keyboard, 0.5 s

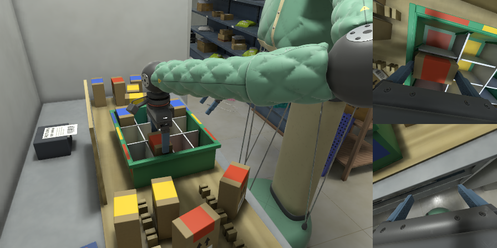R 100 560 1144, -56 82 -10, -17 0 98, 110. L -76 466 705, 0 100 0, -39 1 92, 101. Base. Camera 597, 1 50 87, 100 -2 0

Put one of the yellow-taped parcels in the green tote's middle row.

L> d1 r32 s11 e1
